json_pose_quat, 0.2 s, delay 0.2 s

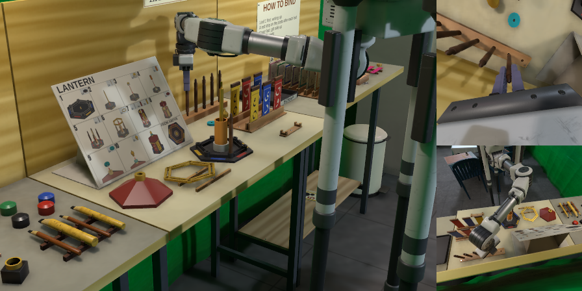R 854 136 131, 0 0 -100, -86 50 0, 11. Base. Camera -784 1061 677, 78 -50 -38, -54 -84 0
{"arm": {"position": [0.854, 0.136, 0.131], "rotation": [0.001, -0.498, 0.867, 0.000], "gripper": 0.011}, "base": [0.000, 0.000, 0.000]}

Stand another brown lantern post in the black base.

{"arm": {"position": [0.789, 0.160, 0.153], "gripper": 0.000}}
